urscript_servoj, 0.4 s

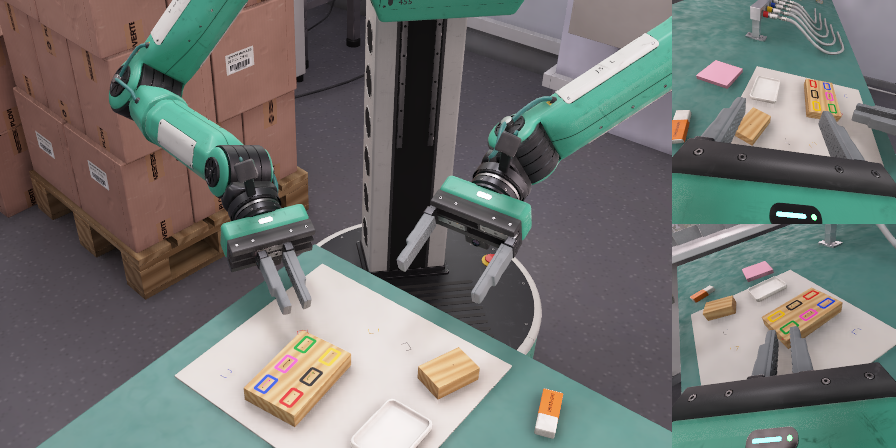R joints 2 40 -14 113 -157 31 19, 629 -306 50, 91 26 -33, 28 -96 -1, 15. L joints 91 11 -121 94 -9 -38 -64, 671 -135 107, 69 -64 -34, -68 -74 0, 88. Torso joints 618. Camera 1403 -353 751, -79 10 -60, 13 99 0
servoj([0.0393, 0.7054, -0.2494, 1.9679, -2.7403, 0.5407, 0.3246]) # right
rq_move(220) # right
servoj([1.5878, 0.1951, -2.1194, 1.6416, -0.1649, -0.6632, -1.1125]) # left
rq_move(52) # left
set_torso([0.618])

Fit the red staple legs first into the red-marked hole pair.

servoj([-0.0111, 0.3444, -0.0362, 1.9957, -2.8622, 0.7299, 0.0948]) # right
servoj([1.5863, 0.1945, -2.1195, 1.6404, -0.1660, -0.6635, -1.1123]) # left
